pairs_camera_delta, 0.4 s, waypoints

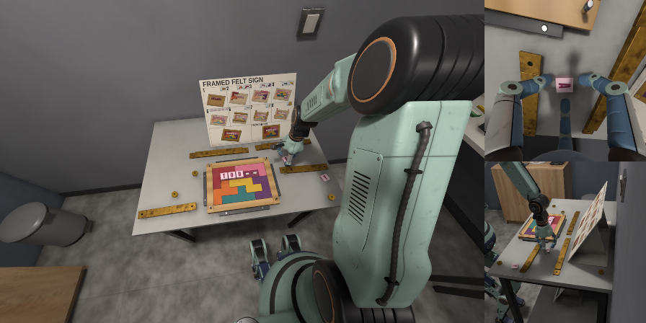R 209 -20 755, 0 52 86, 21 -84 51, 48, tips 0 -32 146, 28 16 146, -27 16 146. Base. Camera 656, 0 -53 -85

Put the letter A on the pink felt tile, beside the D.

position x=+0 y=+6 z=+10 grip=+1 thumb thumb_x=+0 thumb_y=+0 thumb_z=+0 index index_x=+0 index_y=+0 index_z=+0 middle middle_x=+0 middle_y=+0 middle_z=+0 | base forward=+0 left=+0 turn_left=+0.0
